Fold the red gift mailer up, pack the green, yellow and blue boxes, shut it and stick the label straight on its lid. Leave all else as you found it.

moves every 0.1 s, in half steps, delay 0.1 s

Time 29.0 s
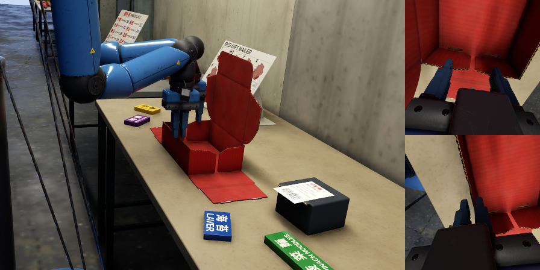C518 R493601549500600499595500530013e441554491 L498604594501600500407501463064e418551588

R565488433494558498500
R567502428493560497500 L499528502499498504515
R567508428493560497500 L499526502
R569512428493562495500 L499524502
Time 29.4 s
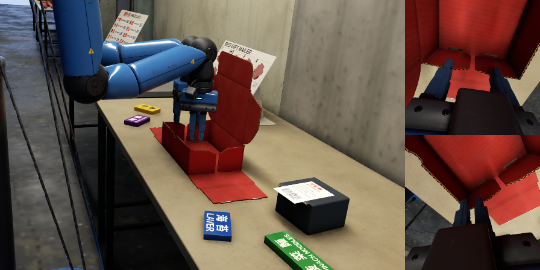C518 R506599534500600495599499486013e442554491 L498604594501600501407501463064e418551588

R570518426494562493500
R569524424494562493500
R569526422495562491500 L499532502499500504500
R569528422497562492500
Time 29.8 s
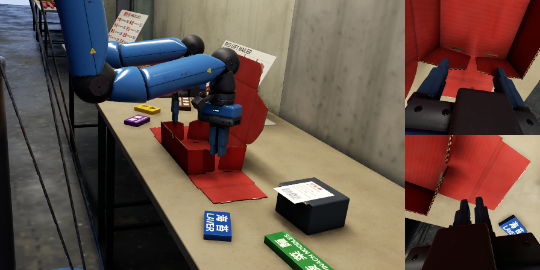C518 R521602517502600491581494442013e447553491 L498603594501600501407501463077e418551588

R568528419497562490500
R564524424495558490500
R553520437497546490500
R539514455498532493500
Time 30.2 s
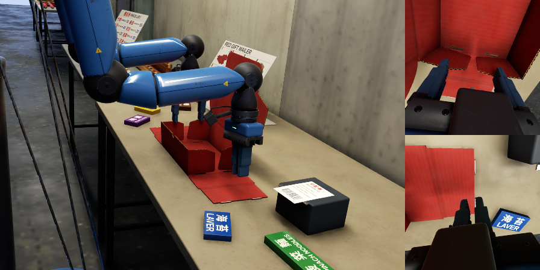C518 R534607499504599488547488413013e454552490 L498603594502600501407502463077e418551588

R523508479499516497500
hold
R505504504498500499500
hold
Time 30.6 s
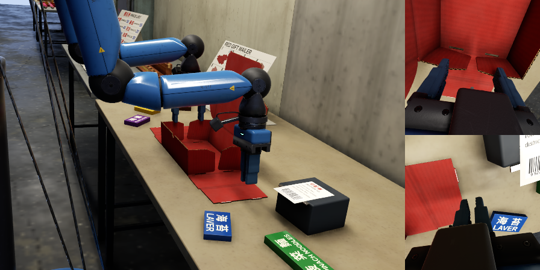C518 R537608495505599488537487408013e457552490 L498603594502600501407502463077e418551588

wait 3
R506504502
hold
R506504502
hold
hold
R499518502500502500488
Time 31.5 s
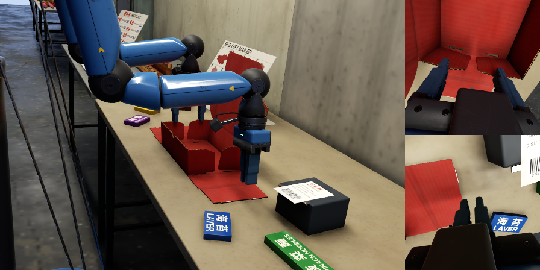C518 R537609495505599487537486408013e456552490 L498603594502600501407502463077e418551588

R494536500
R495546502
R502548505
R504544506
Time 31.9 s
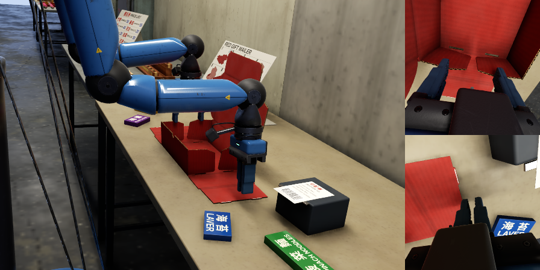C518 R536616495505599487537486408003e455552489 L498603594502600501407502463077e418551588

R504538506
R502526505
R502512505
R499506513
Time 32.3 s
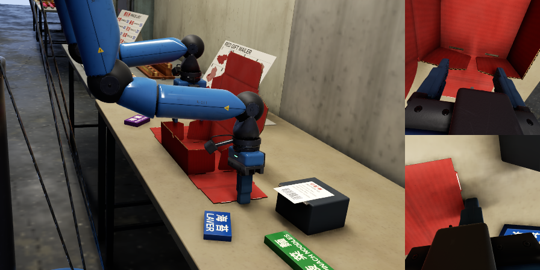C518 R536623495505599487537486408000e456552490 L498603594502600501407502463077e418551588

R497504518
R499504514
R500502511
R500494511
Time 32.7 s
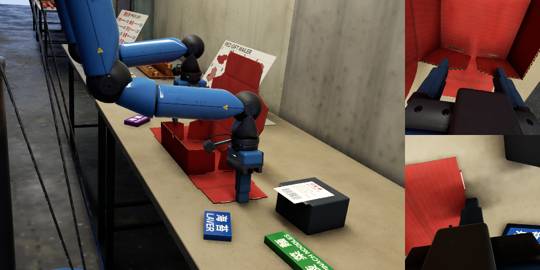C518 R535623497506599487536486408000e455552490 L498603594502600501407502463077e418551588

R500484511
R499474513
R497468518
R496466526
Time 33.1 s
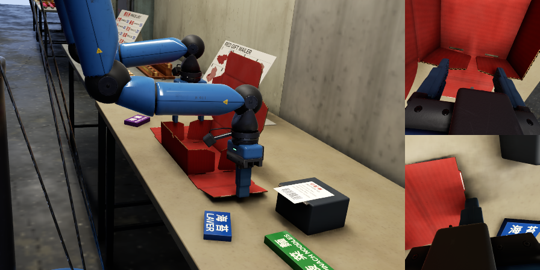C518 R535618497506599486536485408000e454552490 L498603594502600501407502463077e418551588

R494466532
R492472536
R491480533
R501496509510500506500
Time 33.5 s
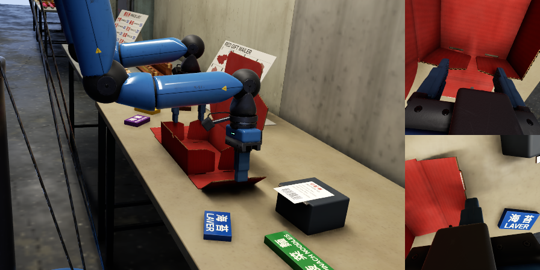C518 R533610501506599486536485408000e453552491 L498603593502600501407502463077e418551588

R513516479518500509500
R520536465524500510500
R520546467526500510500
R513532479517500507500
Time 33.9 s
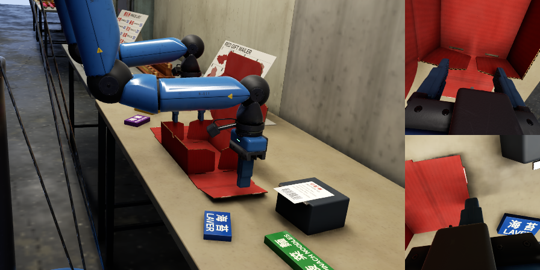C518 R535614497500600500537500407000e456552489 L498603594502600501407502463077e418551588

R507512494
hold
hold
R502522505510500506500
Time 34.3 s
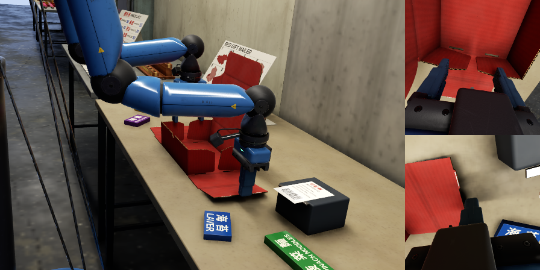C518 R536616495498600505537505407000e458551488 L498603594502600501407502463077e418551588

R502540507522500511500
R503530510524500510500
R500508515524502510540
R499484519528502505540
